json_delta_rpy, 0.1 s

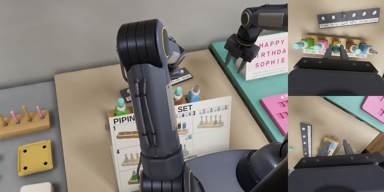R 467 -228 232, 0 0 -100, -86 -51 0, 47. L 488 70 177, 26 1 -97, 2 -100 -1, 24. Base. Camera -137 352 951, 59 -21 -78, -28 -96 5

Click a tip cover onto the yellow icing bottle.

{"left": {"position": {"x": -1.9, "y": -2.0, "z": -2.3}, "grip": 0.00}}
